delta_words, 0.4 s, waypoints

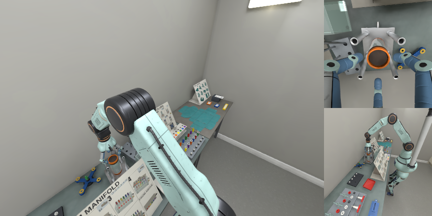R -313 604 413, 0 100 0, -97 0 -25, 70, tips 0 -43 146, 37 22 146, -37 22 146. Base. Camera 804, 0 53 85, 100 0 0

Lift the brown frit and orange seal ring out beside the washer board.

R left 2 down 42 away 1 open 1t500500500i500500500m500500500 B500500500
